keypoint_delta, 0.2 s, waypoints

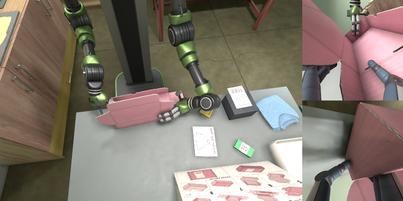R -220 779 313, 55 66 -51, 82 -32 48, 10, tips 0 -12 144, 12 18 145, -12 12 147. L 11 773 321, -94 21 -27, -3 72 69, 74, tips 0 46 145, 12 -45 146, -12 -45 147. Base. Camera 819, -4 89 46, 100 5 0

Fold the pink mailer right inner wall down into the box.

R501503500507497504493503495t500508497i500500500m500491497 L500508500500508504502489491t500512498i500500500m500500500 B500500500
